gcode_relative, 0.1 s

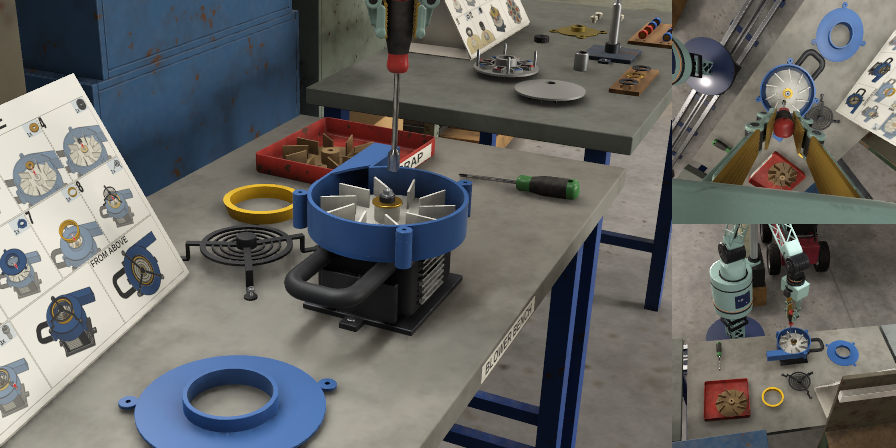R 710 -71 356, 1 0 -100, 100 3 1, 31. Base. Camera 817 1106 603, -3 -92 -40, -100 3 0

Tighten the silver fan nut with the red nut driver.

G91 G1 X-7.7 Y-22.2 Z-0.6 A0.0 B0.1 C-5.0 S0.0
